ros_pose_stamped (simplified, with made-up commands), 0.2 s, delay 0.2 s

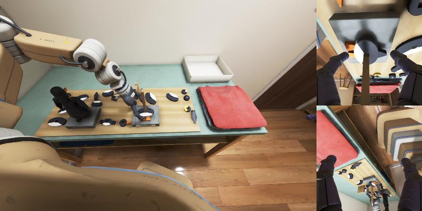R 322 -318 1040, 5 26 -96, -98 18 0, 126, tips 0 -74 146, 0 74 147. L 369 211 855, 15 -36 -92, 92 38 0, 83, tips 0 50 146, 0 -49 146. Base. Head 20 52. Camera 98 25 1295, 58 21 -79, 34 -94 0
right_pose: {position: {x: 0.3222, y: -0.3183, z: 1.0404}, orientation: {x: -0.636, y: 0.760, z: 0.085, w: 0.102}}
right_gripper: {position: 0.1261}
right_thumb: {thumb_x: 0.0000, thumb_y: -0.0744, thumb_z: 0.1461}
right_index: {index_x: 0.0000, index_y: 0.0736, index_z: 0.1467}
left_pose: {position: {x: 0.3689, y: 0.2107, z: 0.8549}, orientation: {x: 0.544, y: 0.815, z: -0.113, w: 0.165}}
left_gripper: {position: 0.0828}
left_thumb: {thumb_x: 0.0000, thumb_y: 0.0502, thumb_z: 0.1457}
left_index: {index_x: 0.0000, index_y: -0.0492, index_z: 0.1465}
base: {forward: 0.0000, left: 0.0000, turn_left: 0.000}
head: {pan: 0.351, tilt: 0.907}

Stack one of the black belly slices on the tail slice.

right_pose: {position: {x: 0.3217, y: -0.3174, z: 1.0409}, orientation: {x: -0.636, y: 0.760, z: 0.085, w: 0.102}}
left_pose: {position: {x: 0.3836, y: 0.2651, z: 0.9200}, orientation: {x: 0.361, y: 0.912, z: -0.073, w: 0.183}}
left_gripper: {position: 0.0826}
left_thumb: {thumb_x: 0.0000, thumb_y: 0.0505, thumb_z: 0.1456}
left_index: {index_x: 0.0000, index_y: -0.0493, index_z: 0.1464}
base: {forward: 0.0001, left: 0.0000, turn_left: 0.000}
head: {pan: 0.348, tilt: 0.907}
